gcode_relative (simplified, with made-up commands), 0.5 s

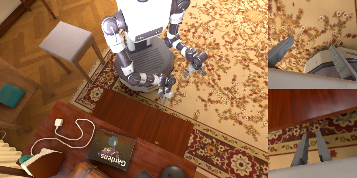R 445 -29 147, 50 -50 -71, -70 -71 0, 22. L 329 284 239, 0 0 -100, 0 -100 0, 104. Camera 760 -256 1365, -40 5 -91, 35 93 -10

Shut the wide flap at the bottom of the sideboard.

T1 G91 G1 X36.3 Y-22.2 Z-39.5 A0.9 B0.5 C4.3 S22.0
